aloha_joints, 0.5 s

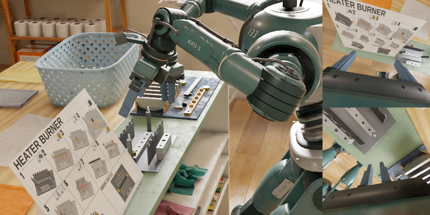R joints 99 42 -104 116 92 -79 19, 396 -146 118, 1 1 -100, 81 -59 0, 21. L joints -1 101 28 128 99 -82 39, 386 337 315, 47 -3 -88, -7 -100 -1, 110. Torso joints 373. Base. Camera 88 1441 792, 19 -90 -40, -98 -18 -5
[-0.011, 1.771, 0.494, 2.232, 1.722, -1.433, 0.682, 1.00, 1.722, 0.740, -1.822, 2.033, 1.600, -1.380, 0.332, 0.19, 0.373, 0.000, 0.000, 0.000]

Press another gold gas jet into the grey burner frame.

[-0.011, 1.774, 0.495, 2.231, 1.723, -1.433, 0.683, 1.00, 1.744, 1.160, -1.897, 2.196, 1.530, -1.398, 0.092, 0.19, 0.372, 0.000, 0.000, 0.000]
